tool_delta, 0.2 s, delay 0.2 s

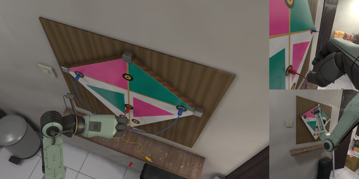R -55 890 403, 45 79 41, 89 -35 -31, 15, tips 19 32 149, 20 81 150, 8 52 88, -13 48 80. Camera 2106, 0 85 52, 100 0 0

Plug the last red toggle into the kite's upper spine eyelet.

R409499524506493501501t500500500i500500500m500501501r500500499
